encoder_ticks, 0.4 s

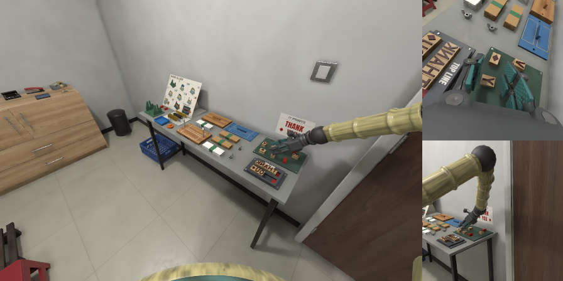R joints 133 48 9 97 20 -31 71, 796 -387 67, 38 64 -67, 86 -51 0, 45. Torso joints 568. Base. Camera 137 -3 641, 79 -2 -61, -2 -100 0
3560,2590,2152,3153,2276,1692,2856,45,568,0,0,2048

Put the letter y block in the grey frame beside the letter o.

3558,2592,2153,3153,2277,1693,2854,45,568,0,0,2048
